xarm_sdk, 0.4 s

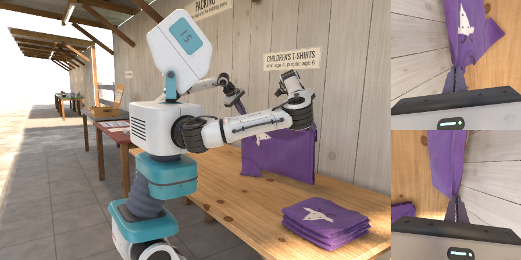R 645 -215 314, 61 0 -79, 79 0 61, 4. L 644 230 315, 61 0 -79, -79 0 -61, 4. Base. Camera -371 -959 506, 49 85 -18, 87 -50 0
right.set_servo_cartesian([644.9, -215.4, 314.4, 142.3, 0.0, 90.1])
right.set_gripper_position(26)
left.set_servo_cartesian([644.4, 230.3, 315.0, -142.5, 0.3, -90.0])
left.set_gripper_position(25)
base.move(0.0, 0.0, 0.0)

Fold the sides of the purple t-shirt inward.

right.set_servo_cartesian([645.1, -216.2, 349.8, 142.2, 0.1, 90.1])
right.set_gripper_position(17)
left.set_servo_cartesian([644.1, 231.2, 349.9, -142.4, 0.3, -90.0])
left.set_gripper_position(13)
base.move(0.2, 0.0, 0.0)
